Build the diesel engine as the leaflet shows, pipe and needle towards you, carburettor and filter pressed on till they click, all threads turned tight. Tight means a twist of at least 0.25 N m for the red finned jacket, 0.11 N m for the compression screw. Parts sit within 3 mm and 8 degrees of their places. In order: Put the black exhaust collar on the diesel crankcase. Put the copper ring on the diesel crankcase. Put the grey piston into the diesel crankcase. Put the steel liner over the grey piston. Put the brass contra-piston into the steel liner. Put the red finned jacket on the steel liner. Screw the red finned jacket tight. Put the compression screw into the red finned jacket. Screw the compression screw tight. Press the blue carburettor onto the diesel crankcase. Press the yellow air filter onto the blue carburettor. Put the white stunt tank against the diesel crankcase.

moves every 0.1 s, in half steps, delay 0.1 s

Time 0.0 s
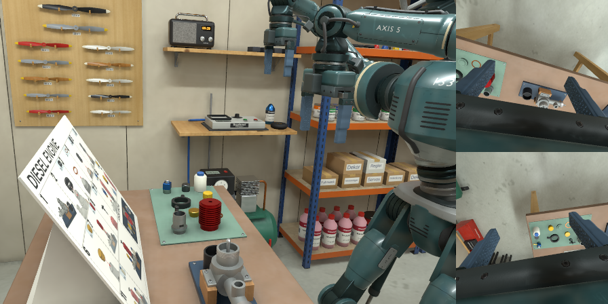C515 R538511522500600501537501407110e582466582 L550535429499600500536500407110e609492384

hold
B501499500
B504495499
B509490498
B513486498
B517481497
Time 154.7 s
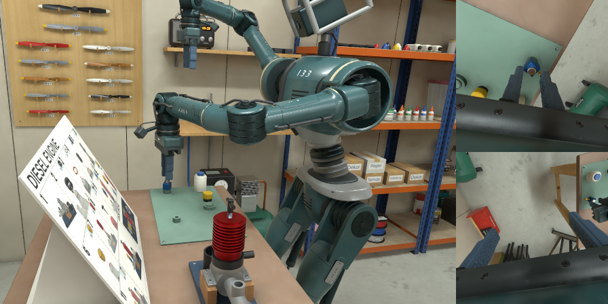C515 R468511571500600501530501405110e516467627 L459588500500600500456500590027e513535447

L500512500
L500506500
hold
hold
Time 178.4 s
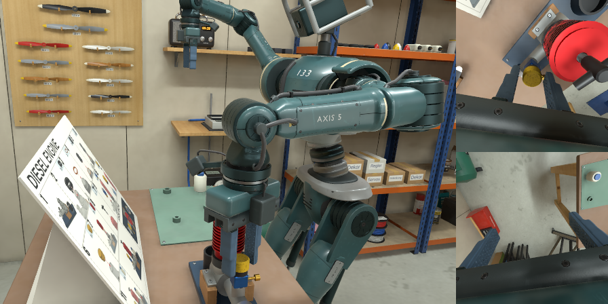C515 R467511571500600501530501405110e516466627 L509574368500600500569500572038e578514397

L511466505500502500500
L535462517500506500500
L555460535500510500500
L564456556502512500500
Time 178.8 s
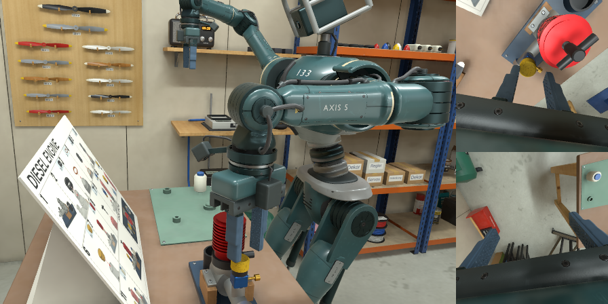C515 R467511571500600501530501405110e516466627 L512568369500600500571500571038e582514397

L557460576502514499500
L543468591500514498500
L526478602500514498500
L512488608502514499500
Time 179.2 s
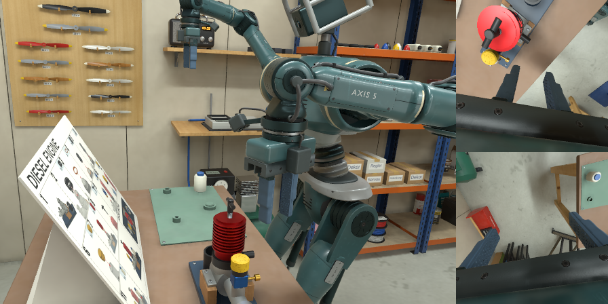C515 R468511571500600501530501405110e516466627 L524560385500600499577501563038e597517398

L500496612502516499500
L490500611502514499500
L483506609502514499500
L477508608502514500500e457474497
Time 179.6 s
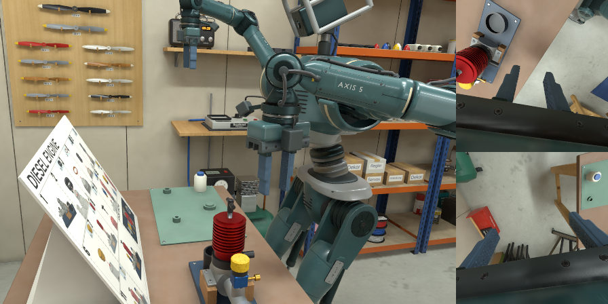C515 R468511571500600501530501405110e516466627 L524558408500600499584500555038e598517398

L473512607502514500500
L469512606502514500500
L467516605502514499500
L464516602500514500500
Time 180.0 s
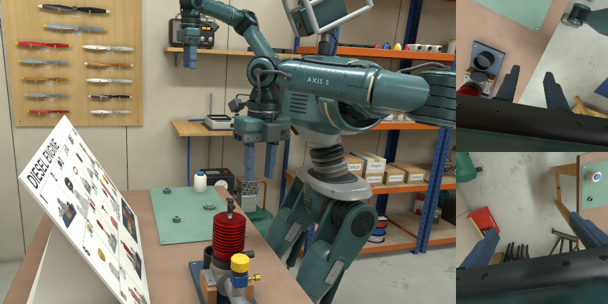C515 R468511571500600501530501405110e516466627 L519560431500600499589500545038e586511397

L462518600500514500500
L460520599502514500500e398470528
L458520599502514500500
L459520597502514500500
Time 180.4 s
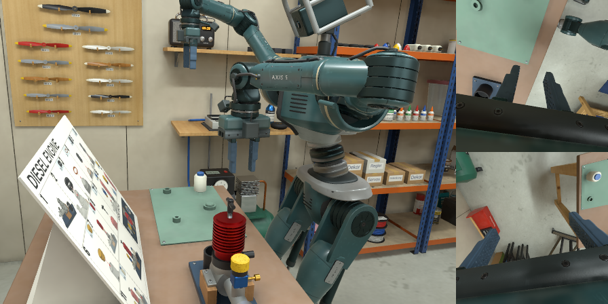C515 R468511571500600501530501405110e516466627 L510564453500600499593500536038e564505401

L457522596502514500500
L455524596502514500500
L453526595500514500500e404496568
L451526595500514502500
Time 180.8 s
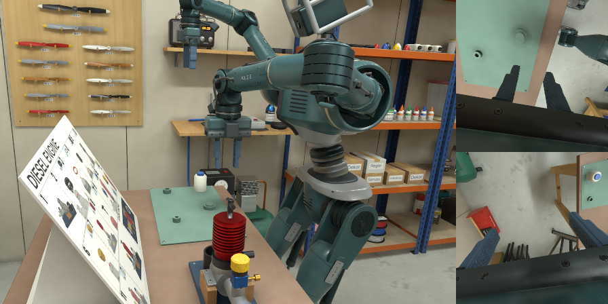C515 R468511571500600501530501405110e516466627 L501569474501600500597499525038e542503412

L452526593500514502500
L452528591501514502500
L454530583502514500500
L459528570502512500500e454514569
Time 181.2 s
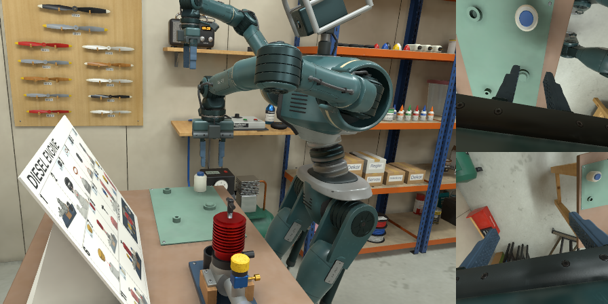C515 R467511571500600501530501405110e516466627 L491575495500600500599500515038e523505429

L470526554500510502500e468510554
L478524536500506502500
L487518519
L494508507502502500500
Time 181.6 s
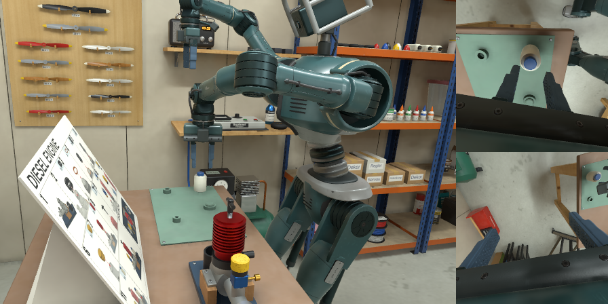C515 R468511572500600501530501405110e516466627 L484581507500600500600500508038e515508441

hold
hold
L500504500500500502497
L500512502
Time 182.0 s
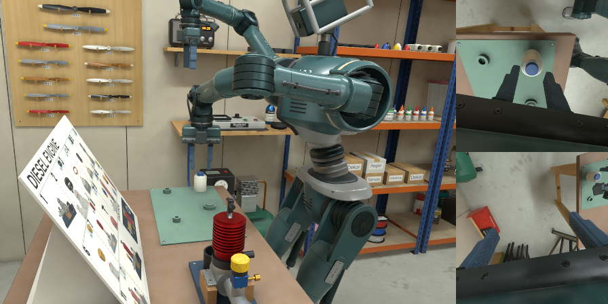C515 R468511571500600501530501405110e516466627 L483582508500600500600500507038e515509442

L501518502
L500520500
L500518498
L500512500
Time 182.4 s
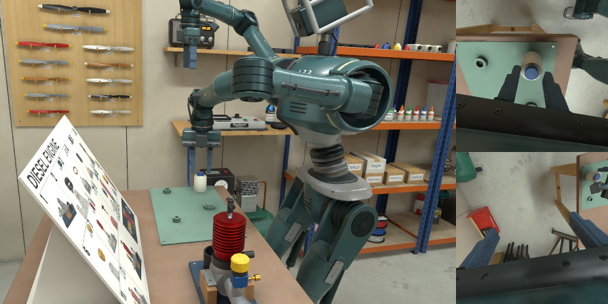C515 R468511571500600501530501405110e516466627 L483585509500600500600500507035e514511443

L500506500
hold
hold
hold
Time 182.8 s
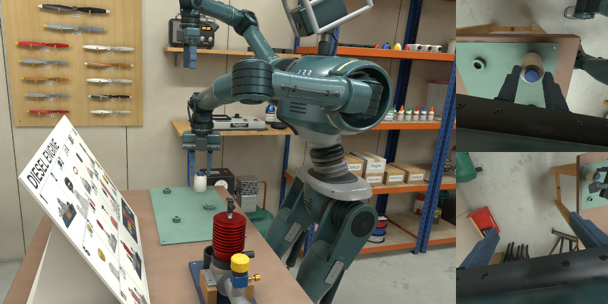C515 R468511571500600501530501405110e516466627 L483587508500600500600500507035e514512443

L500500500500500500481
hold
hold
hold
hold
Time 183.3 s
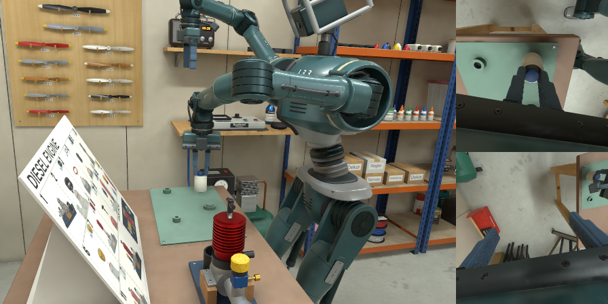C515 R468511571500600501530501405110e516466627 L483586509500600500600500507021e514512443

hold
L499496498500500500494
L500482494
L503472480
L507472458
L510474435
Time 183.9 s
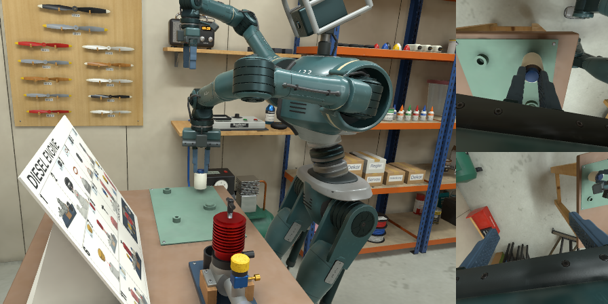C515 R467511572500600501530501405110e516466627 L484583507499600500600501507021e515510441

L511476416500500498500e543482435
L514478406e553484429
L515482403e560490428
L515484403e562494433
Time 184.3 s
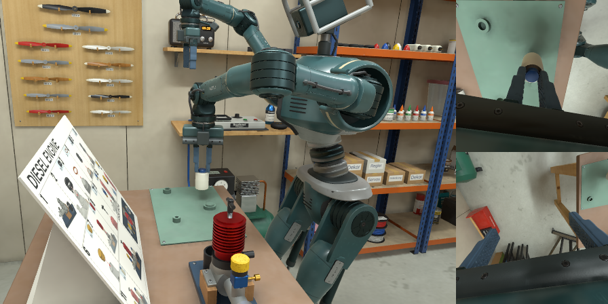C515 R467511571500600501530500405110e516466627 L486578490500600501600500507021e525507427

L513484402e565496438
L515486403e566500445
L515486403e566500451
L515488403e567504455
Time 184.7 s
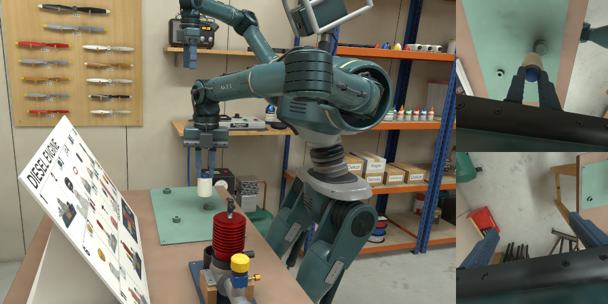C515 R467511571500600500530500405110e516466627 L489575468500600500600500507021e539506413

L513490402e566506461
L513490402e564506467
L513488402e561508472
L513490402e560508476
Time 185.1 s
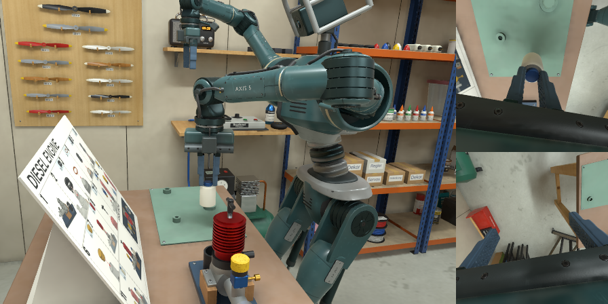C515 R467511571500600501530501405110e516466627 L492572446500600500600500507021e554507404

L513492402e557508479
L513494402e550510484
L513494402e547506487
L513498408
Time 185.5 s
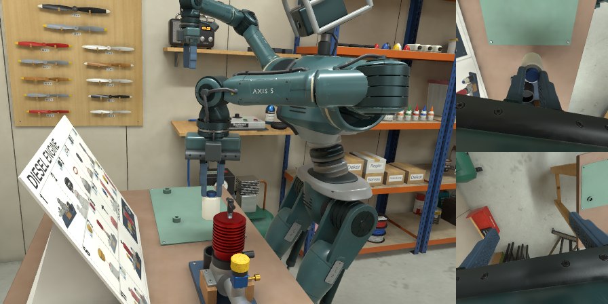C515 R468511571500600501530501405110e516466627 L495570425500600500600500507021e566509400

L511500418
L510504430
L509506442
L507512458
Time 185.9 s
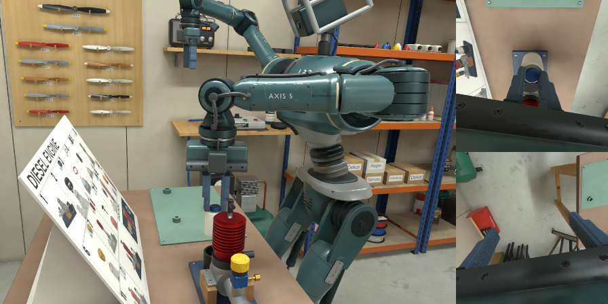C515 R468511571500600501530501405110e516466627 L498570407500600500600500507021e572511398

L503518478
L500518492
hold
hold
